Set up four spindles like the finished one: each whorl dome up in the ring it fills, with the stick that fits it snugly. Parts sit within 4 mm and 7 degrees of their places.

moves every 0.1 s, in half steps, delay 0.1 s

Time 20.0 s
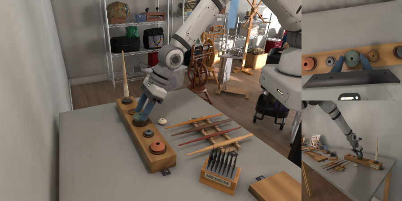C527 R487599409452586484467500594051e580485442

R500518500
hold
R500502500500500500511
hold
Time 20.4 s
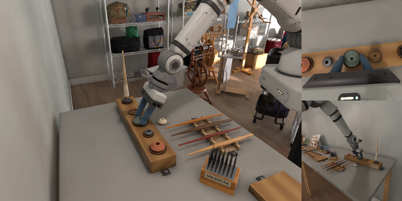C527 R486603409452586484467500594051e578487441

hold
hold
hold
hold
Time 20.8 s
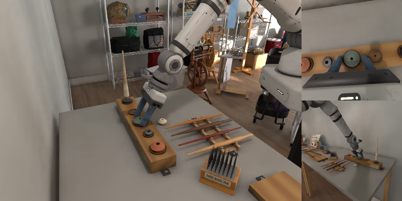C527 R486603409452586484467500594062e578487441

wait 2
R502476500
R504456501500500498493
R513456507502500492500
R523476516506502485500
